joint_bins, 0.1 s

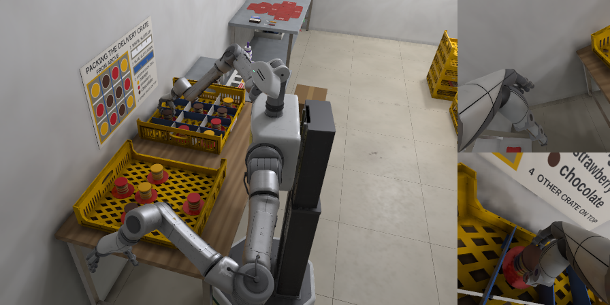R joints 61 84 -102 88 42 -24 83, 637 -619 823, 0 0 -100, 93 -37 0, 55, tips 12 12 134, 27 83 136, 7 83 136, -11 47 60. L joints -5 80 15 128 62 -77 43, 506 521 1031, 0 0 -100, -99 -17 0, 104, tips 9 10 133, 25 -112 135, 6 -113 135, -11 -113 131. Torso joints 705. Base. Camera 106 1168 2032, 7 -77 -63, -99 -11 2

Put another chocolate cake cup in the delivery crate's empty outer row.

132 131 127 131 133 126 124 166 128 126 128 128 132 128 128 132 128 128 128 130 128 128 128 128 128 128 128 255 128 128 128 128 128 128 128 128 128 128 128 128 128 128 128 128
